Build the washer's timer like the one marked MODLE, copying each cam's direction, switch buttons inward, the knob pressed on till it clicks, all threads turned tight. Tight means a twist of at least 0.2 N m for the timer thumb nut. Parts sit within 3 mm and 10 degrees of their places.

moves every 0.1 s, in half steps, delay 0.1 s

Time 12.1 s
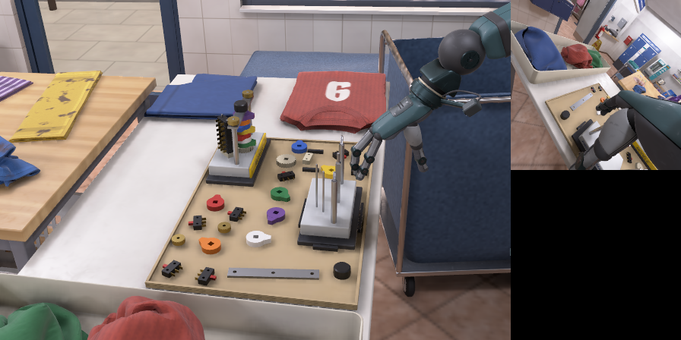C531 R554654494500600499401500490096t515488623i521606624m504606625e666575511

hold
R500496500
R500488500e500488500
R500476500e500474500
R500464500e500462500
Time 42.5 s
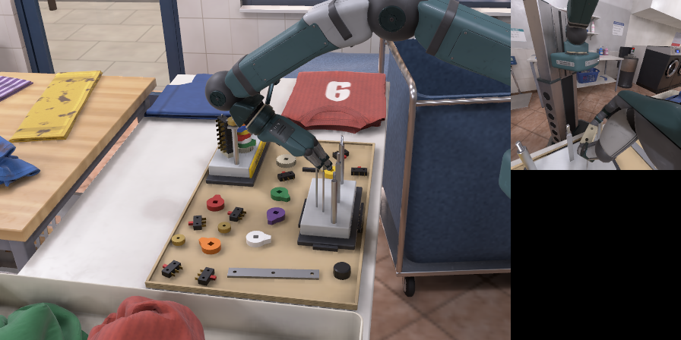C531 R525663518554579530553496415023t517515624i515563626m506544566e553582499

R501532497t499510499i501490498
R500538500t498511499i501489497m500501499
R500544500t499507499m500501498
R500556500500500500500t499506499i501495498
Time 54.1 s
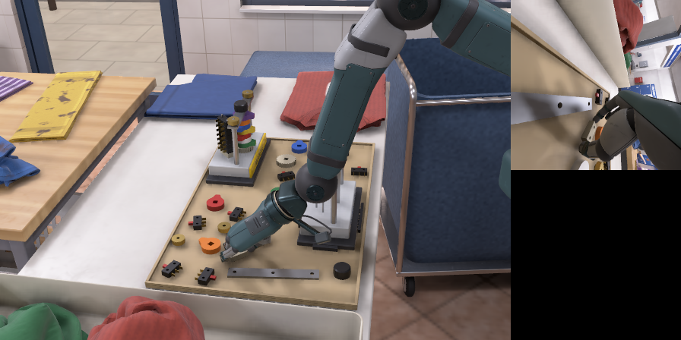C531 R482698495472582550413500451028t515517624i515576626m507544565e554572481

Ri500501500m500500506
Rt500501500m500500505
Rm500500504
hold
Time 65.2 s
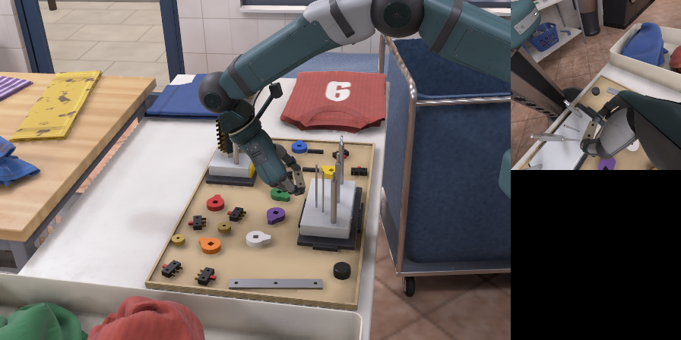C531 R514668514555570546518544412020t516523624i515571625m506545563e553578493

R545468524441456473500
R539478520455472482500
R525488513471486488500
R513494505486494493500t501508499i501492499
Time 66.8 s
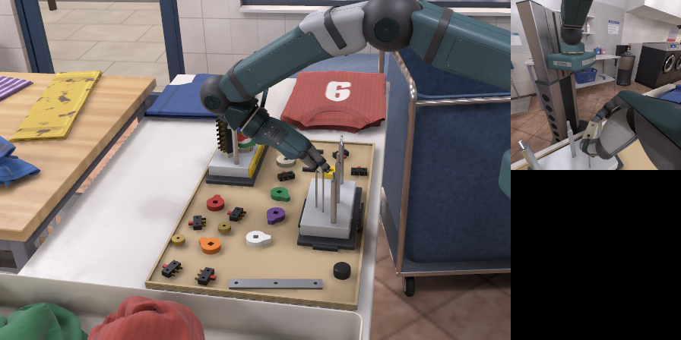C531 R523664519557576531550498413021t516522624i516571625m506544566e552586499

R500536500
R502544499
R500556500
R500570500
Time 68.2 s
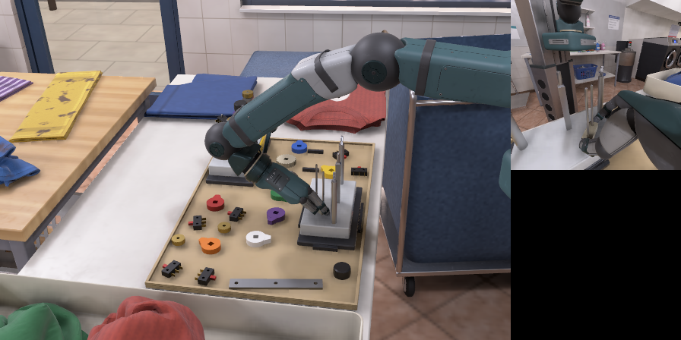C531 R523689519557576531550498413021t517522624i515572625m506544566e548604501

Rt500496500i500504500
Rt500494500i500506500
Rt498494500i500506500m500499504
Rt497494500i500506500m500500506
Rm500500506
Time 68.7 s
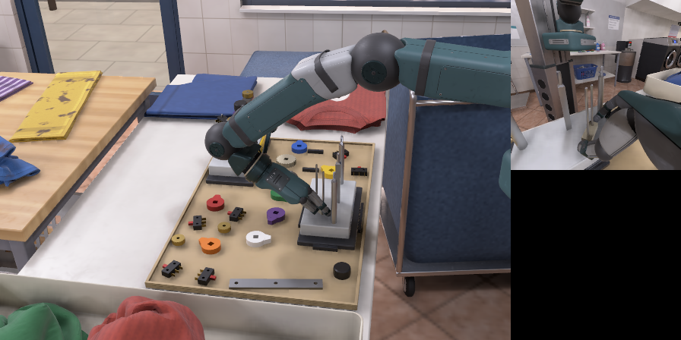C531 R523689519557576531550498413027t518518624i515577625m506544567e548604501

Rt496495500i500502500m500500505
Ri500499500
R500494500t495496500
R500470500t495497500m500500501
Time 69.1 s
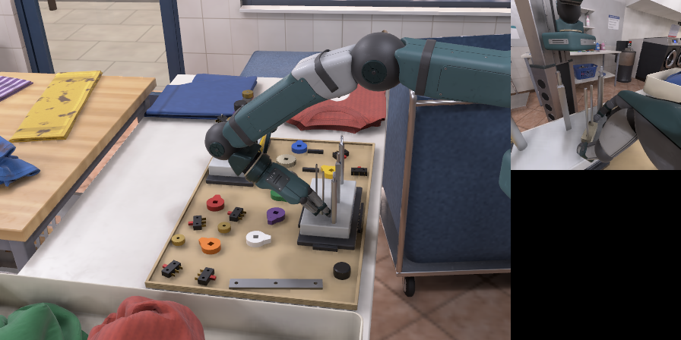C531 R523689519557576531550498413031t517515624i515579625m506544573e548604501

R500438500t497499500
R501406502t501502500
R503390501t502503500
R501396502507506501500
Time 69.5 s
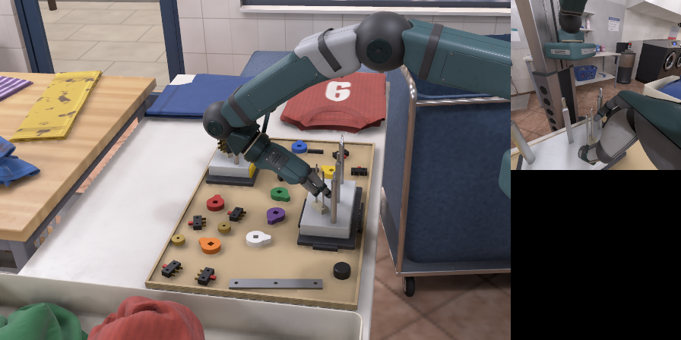C531 R523674519557576531550498413032t514514624i515578625m506544574e549595500

R498416505518512506500
R493440520533526510500
R488458538545542514500
R483488557558560519500
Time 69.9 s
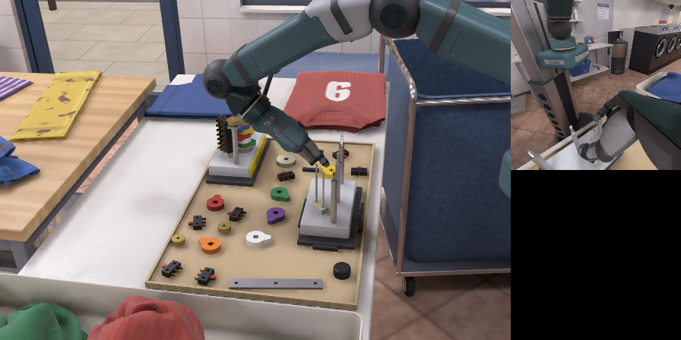C531 R522658522557574536537516409030t515515624i515578625m506544574e554581499

R479514568564574523500
R481530567563582525500
R481534562560586529500
R483536557554588531500
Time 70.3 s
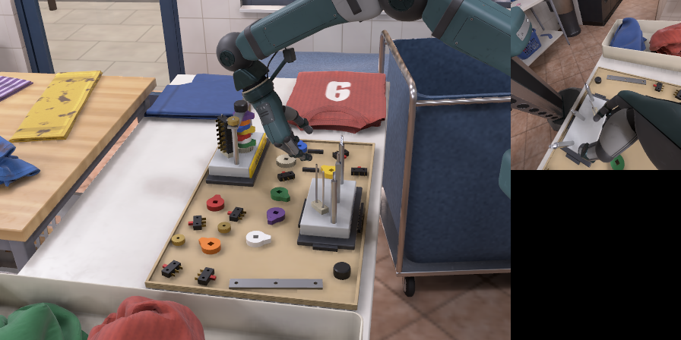C531 R519661536566567534483557420030t515515624i515578625m506544574e559576505

R483538557549590534500
R486540558543592536500
R489542557538594538500
R491544556531594541500
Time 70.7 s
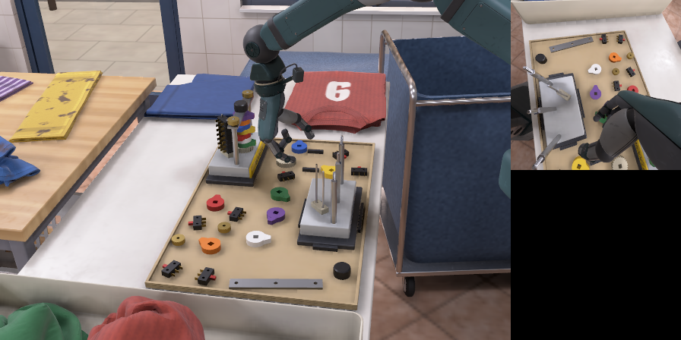C531 R515669547565575513430566473030t515515624i515578625m506544574e565570509

R493546555526594546500
R494552557520592548500
R497556554516586548500
R498556542510566539500
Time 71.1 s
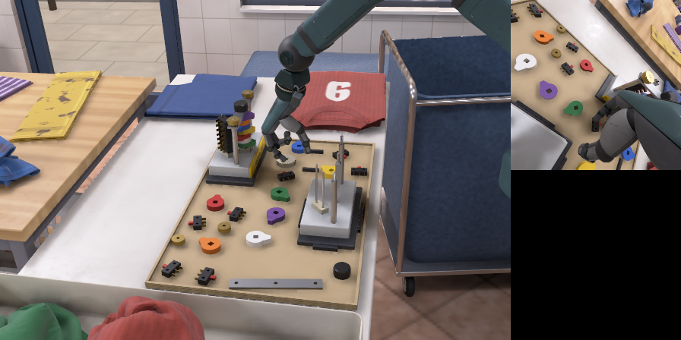C531 R513680558539591490416540537030t515516624i515578625m506544574e572565513

R501548528506544530500
R499532513503524518500
R500514506501510508500
R501506502502502504500
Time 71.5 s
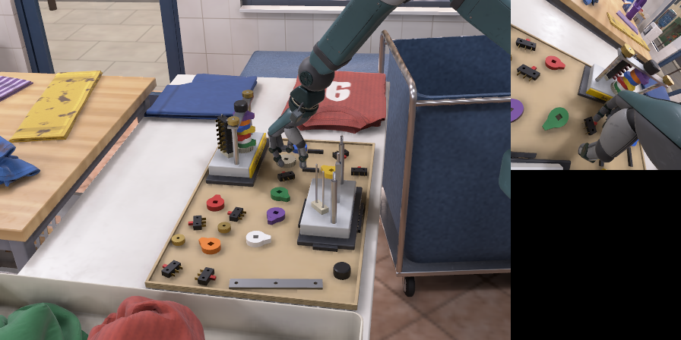C531 R511688563518597485425523562030t515516624i515578625m506544574e573566516

hold
R502502499500500500500
hold
hold
hold
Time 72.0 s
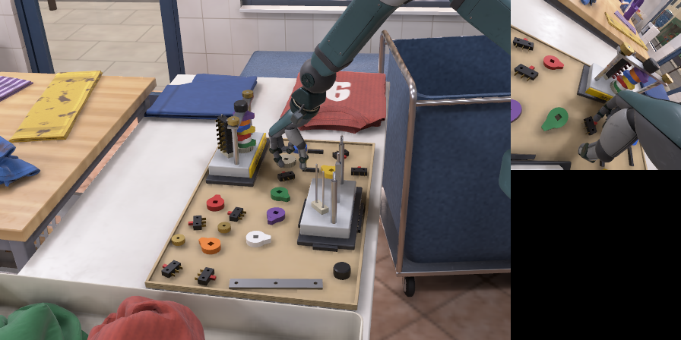C531 R512689563517597485425523562030t515516624i515578625m506544574e573566517

R500516500
R503532501
R503530501
R500516500
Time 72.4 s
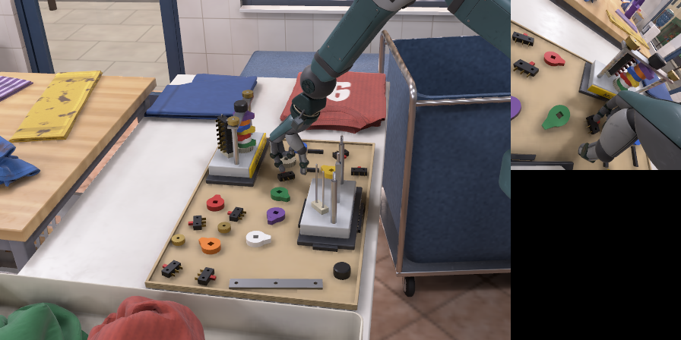C531 R512693563518597485425523562030t515516624i515578625m506544574e572569518

hold
hold
R500504500
hold
hold
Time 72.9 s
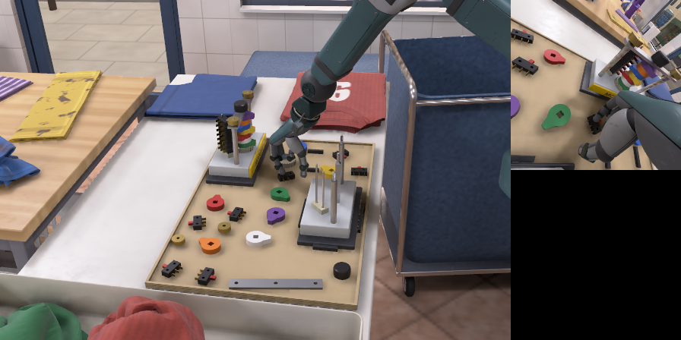C531 R512694563517597486425522562030t515516624i515577625m506544574e572570518

R492502501
R480502504500498500500
R474502506
R476502506500498500500
R486502502i499502500
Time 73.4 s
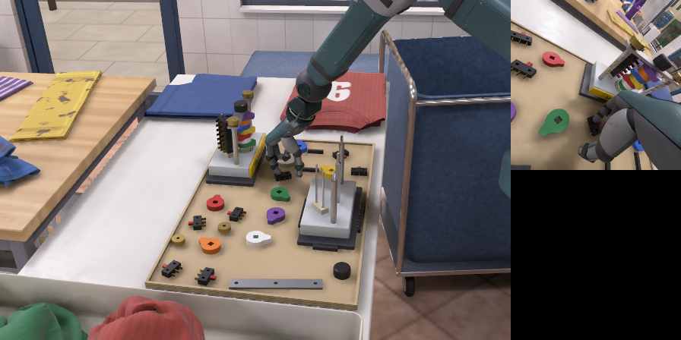C531 R509694564517598486424522562029t515516624i515576625m506544574e570572518

R494500500500498500500
R496492502504494500500i499503500
R496484502510484502500i500503501
R494484502526464504500i500501500
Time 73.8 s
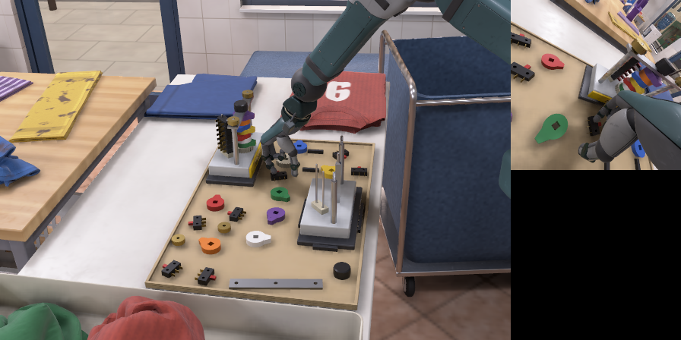C531 R507693564517598487423521560030t515516624i515578625m506544574e570572518

R492492501541446504500
R492498501552436504500i500499500
R494500500555438503500
R496500502546452502500
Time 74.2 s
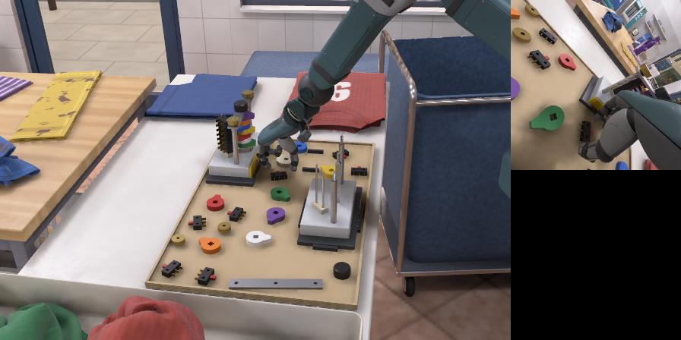C531 R505691566514597519406507534030t515516624i515579625m506544574e570569516

R496500502533468501500
R496500502518484501500
R498500501509494501500
R500502500502498499500
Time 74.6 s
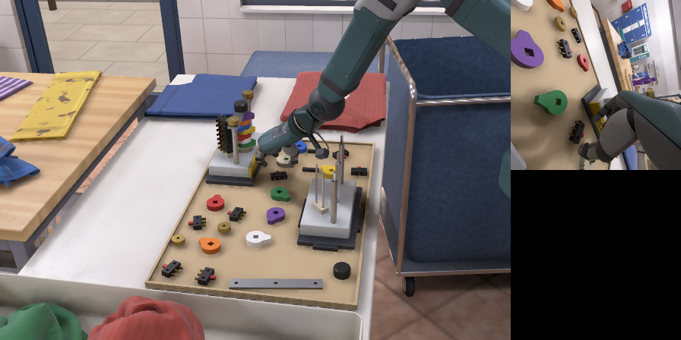C531 R504691568504589546400500510030t515516624i515578626m506544574e570569515

hold
R500500500500500500500
hold
hold
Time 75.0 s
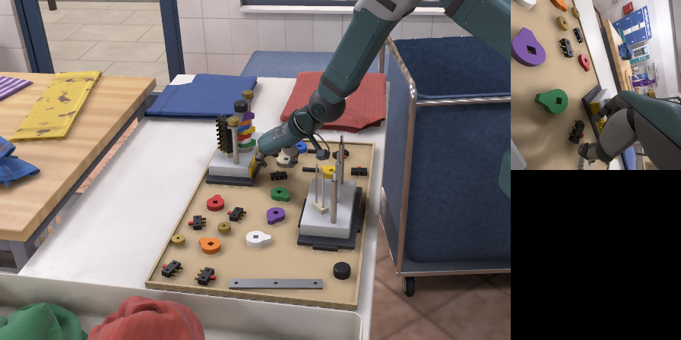C531 R504691568504588547400500509030t515516624i515578626m506544574e569569515

hold
R506500504488512503500
R514500507476528506500
R520498511465544509500
R523498514456554510500
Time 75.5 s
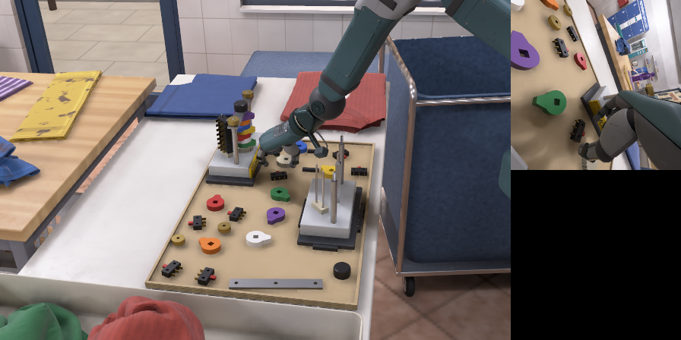C531 R505691568506592539402499518030t515516624i515578626m506544574e570569516

R523498514454558509500
R523500514458556509500
R520500511470546506500
R517502508480532504500
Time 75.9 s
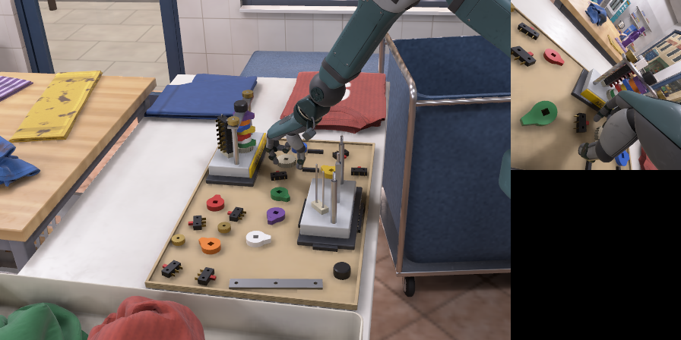C531 R510691569509599506416504555030t515516624i515578626m506544574e573568518

R509500505490518502500
R505500502496508500500
hold
R501500502500500500500
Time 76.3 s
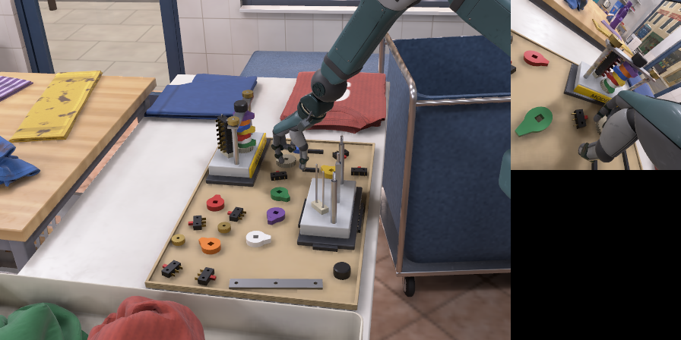C531 R512692570507600494426509566030t515516624i515578626m506544574e574568520

hold
R500500500
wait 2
R504516498
R505532496
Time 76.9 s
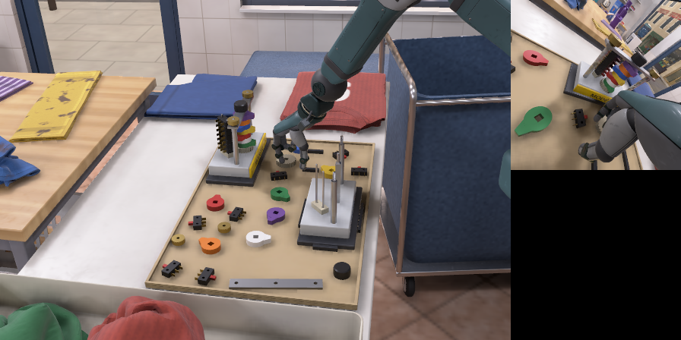C531 R512692570506600494426509567030t515516624i515578626m506544574e574568520

R503532497
R500518500
R500506500
R501502497
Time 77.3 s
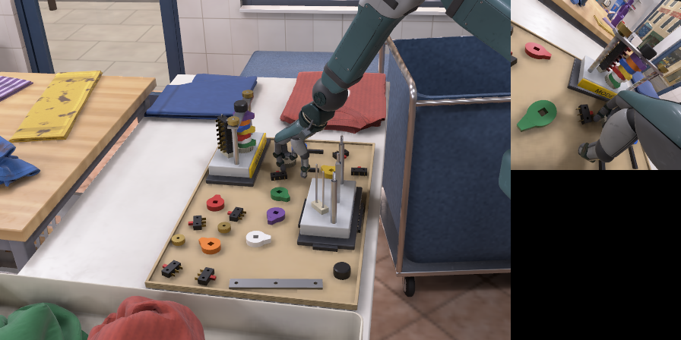C531 R513697570507600494426509567030t515516624i515578626m506544574e573572521

R500502485500498500500
R499500472500496500500
R499500468500496500500
R500500470500496500500
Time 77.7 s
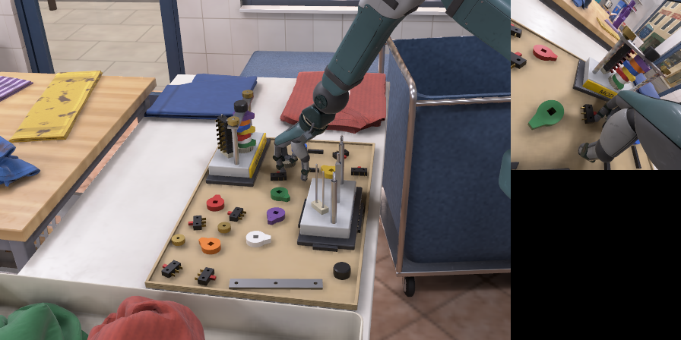C531 R513697566507600494425509565030t515516624i515578626m506544574e572571520

R499500481
R499496492
R496480502502498499500
R491464504506492498500
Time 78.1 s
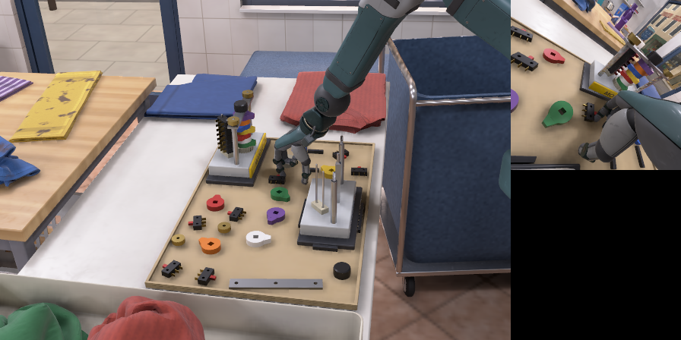C531 R513697563507600495424509564030t515516624i515578626m506544574e572570518

R473468503520468496500
R455482502536446493500
R454494500538446493500
R465498500528460495500
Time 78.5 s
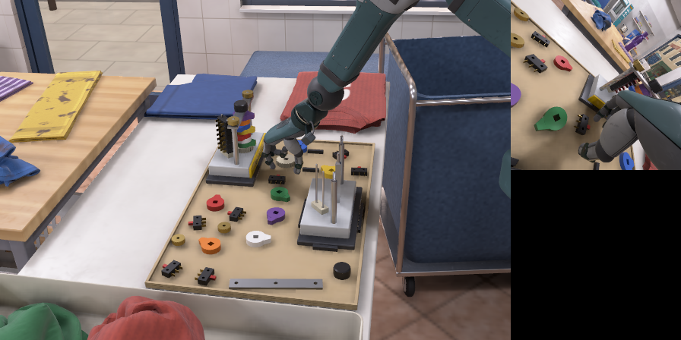C531 R506691564509599514410502543030t515516624i515578626m506544574e572568516

R480498500516478497500
R491498499508490499500
hold
R497500499
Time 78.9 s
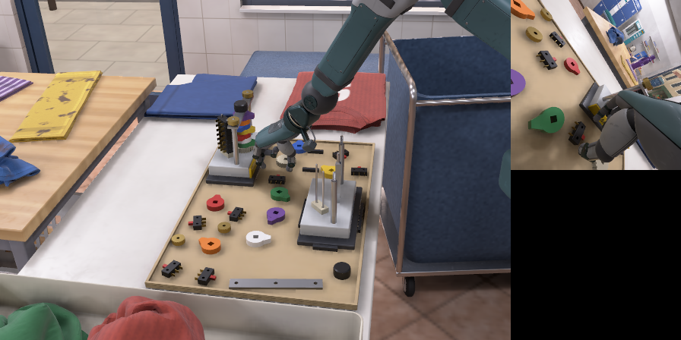C531 R503691565508596526404500529030t515516624i515578626m506544574e570569515

hold
R500500500500500500500
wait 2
R501510493514484498500
R503522488526470495500
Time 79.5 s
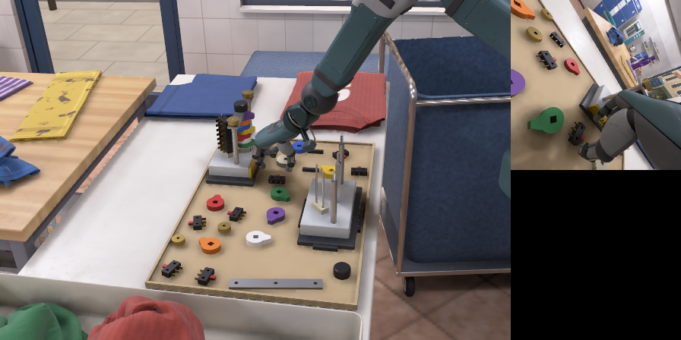C531 R502691565508596526404500529030t515516624i515578626m506544574e570569515

R503534488524472494500
R501538493516482497500
R500528496508490499500
R501514497504496500500
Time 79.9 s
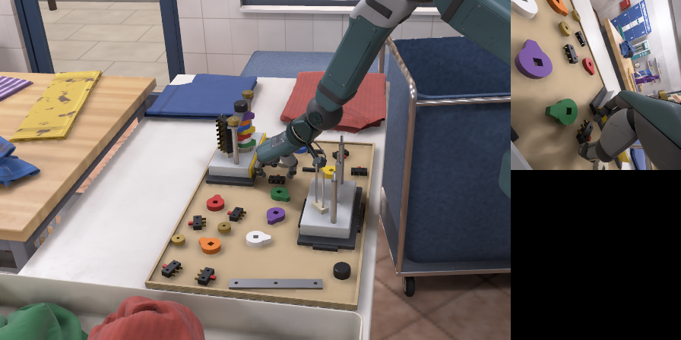C531 R503697564505591542401500511030t515516624i515578626m506544574e567572515

hold
hold
hold
hold
hold
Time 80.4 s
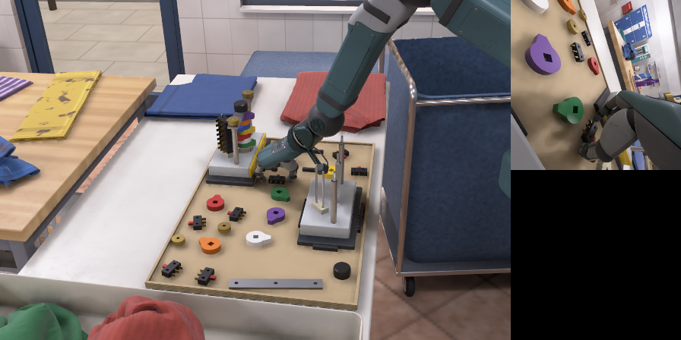C531 R503698563504590544400500509030t515516624i515578626m506544574e566574515

Rt500505500i500494500
hold
hold
Rt501504500i501493500
Rt501504500i501493500
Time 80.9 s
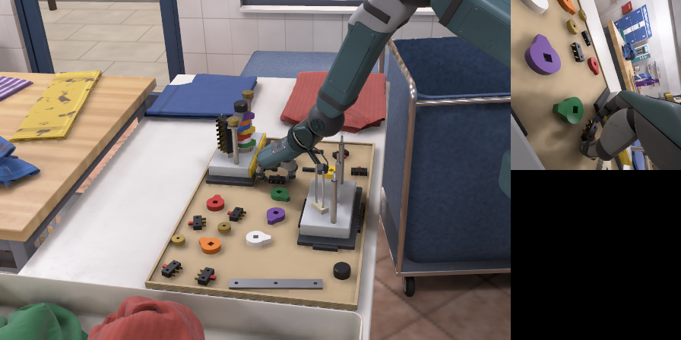C531 R503698563504590544400500509024t514520624i515575626m506544574e566574515

Ri501493500
R500502500t500501500
Rt501503499i501493498m500500499
Rm500500497
Rt501505499i501493498
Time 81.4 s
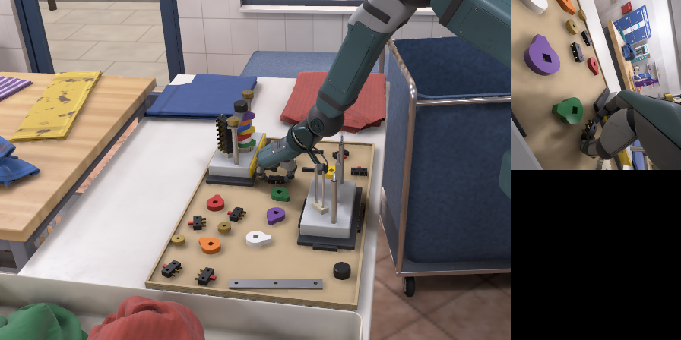C531 R503698563504590544400499509021t515521624i515572626m506544574e566574515

R501500502491510499500i500494499m500500497
R500500504474528505500m500500497
R499498509462544507500
R500500511457554512500
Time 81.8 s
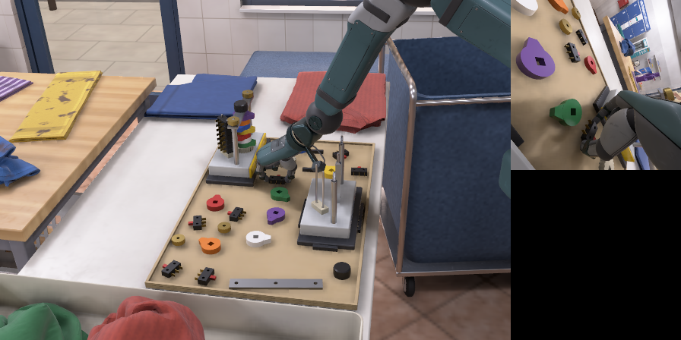C531 R503698563506593536402499518021t515521624i515570625m506544570e567574515

R502500510459558517500
R503500507461560521500
R505502507464560524500
R508502508467560529500
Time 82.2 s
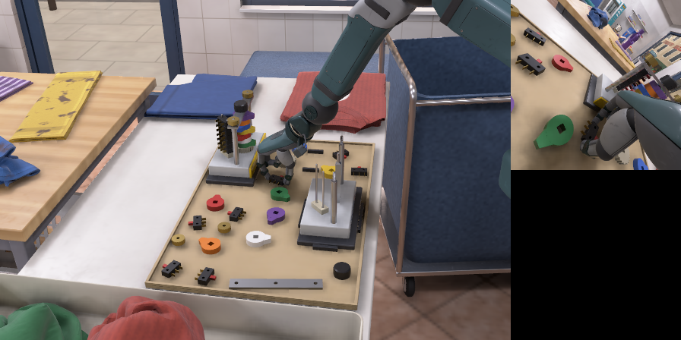C531 R503698564503600504417500556021t515521624i515570625m506544569e568574517

R509502505472556531500
R506502504478548529500
R505502502483534522500
R503502501493520514500
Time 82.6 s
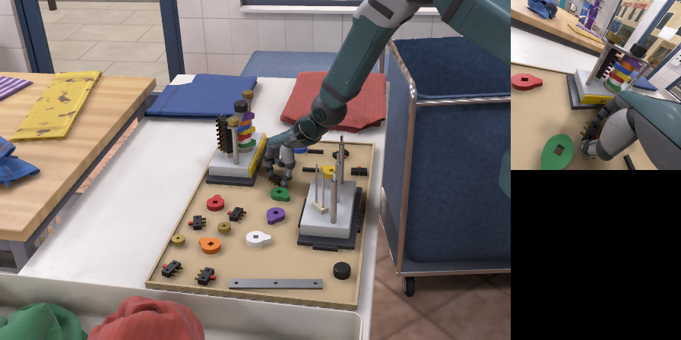C531 R503698564480597487445500584021t515521624i515570625m506544569e569574519

R503502501498508505500
hold
R500502500500500500500
hold
hold
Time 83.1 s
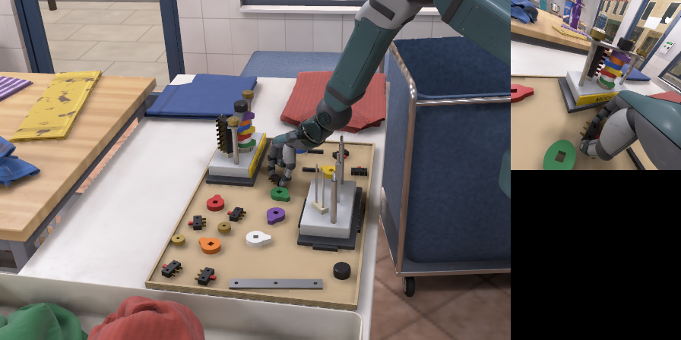C531 R503698564472595485453500589021t515521624i515570625m506544569e569574519

hold
Rt500503500i501497500
Rt500499500i500499500
Rt500498500i500502500
Rt500496500i500505500
Rt500494500i500509500m500500501
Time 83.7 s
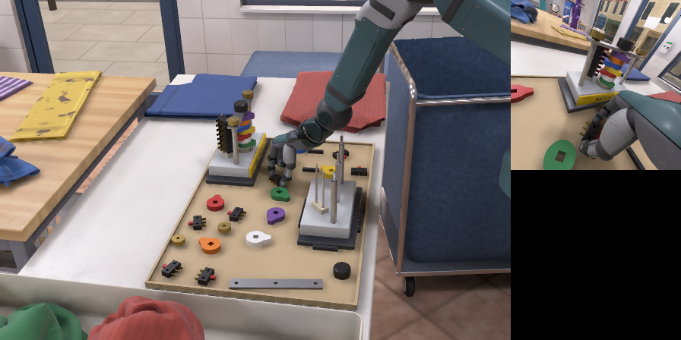C531 R503698564472595485454500589022t515520624i515570625m506544569e569574519

Rt500493500i500509500m500500502
Ri500508500m500500504
Rt499495500i500506500m500500504
hold
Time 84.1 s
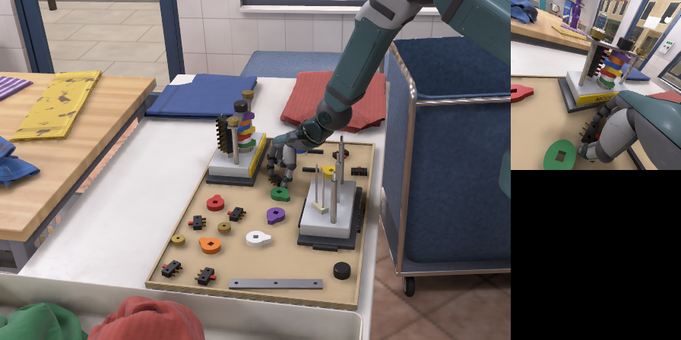C531 R503698564472595485454500589031t516515624i515577625m506543571e569574519

R498500501m500500502
R500500500501496497500t499500500i500502500
R500500500504492494500t500505500i500496500m500500499
R501500502504492494500t500506500m500500497
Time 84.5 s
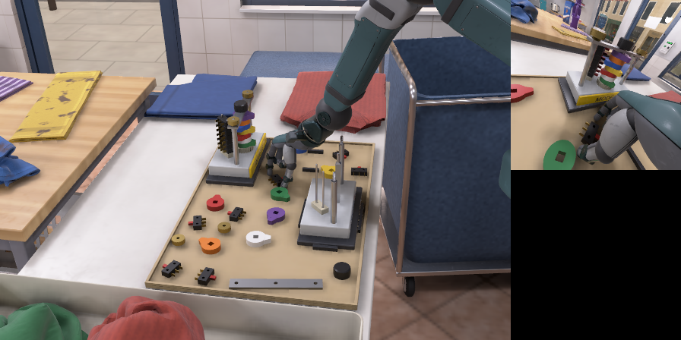C531 R503698564473595485453500588034t515513624i515581625m506543574e569574519

Ri500495500
Rt500505500i500497500m500500497
Ri500497500m500500497
Rt499502500i500498500m500500498
Rt499500500i500499500
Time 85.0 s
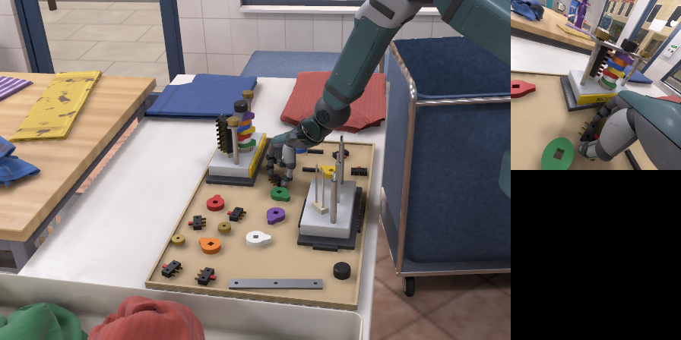C531 R504698564476596486450500586026t516518624i515575625m506544569e569574519

Rt499497500i500503500m500500505
hold
Rt499496500
hold
Rm500500501
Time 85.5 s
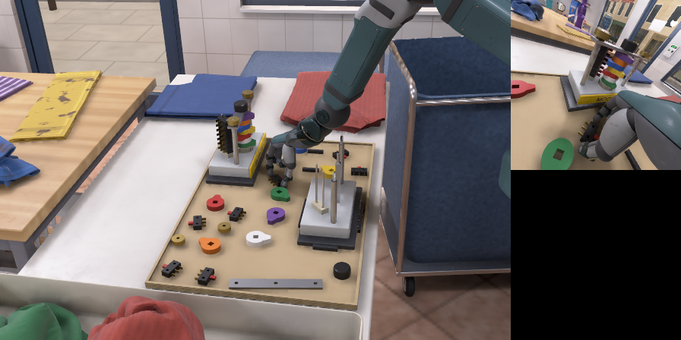C531 R504698565476596486450500586029t515516624i515577625m506544574e569574519

Rt500505500i500495500
hold
hold
Rt500505500i500495500
hold
